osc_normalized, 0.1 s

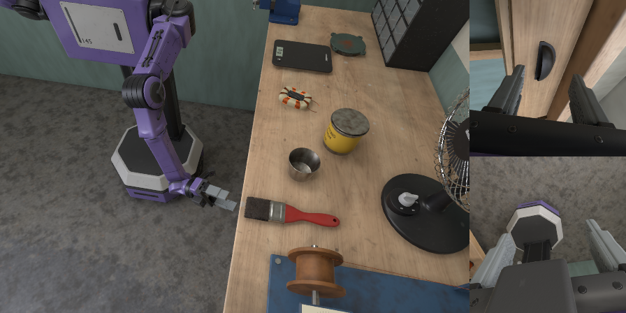R 480 -200 1028, 0 0 -100, 0 -100 0, 94. L 514 491 733, 35 87 35, 0 -38 93, 57. Camera 886 530 1476, -59 -5 -81, -15 99 5

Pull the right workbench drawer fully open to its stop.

[0.000, 0.000, 0.000, 0.000, 0.000, 0.000, -1.00, 0.017, 0.012, 0.010, -0.001, 0.017, -0.042, 0.44]
